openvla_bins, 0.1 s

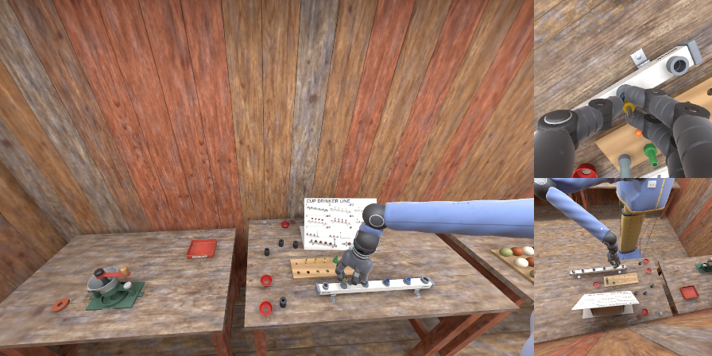R 356 447 783, -4 86 51, -85 -29 43, 1, tips 0 -11 177, 15 11 178, -15 14 178. Base. Camera 885, -1 -87 -50

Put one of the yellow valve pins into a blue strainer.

128 132 131 128 128 128 0 128 128 128 128 128 128 128 128 128 128 128 128
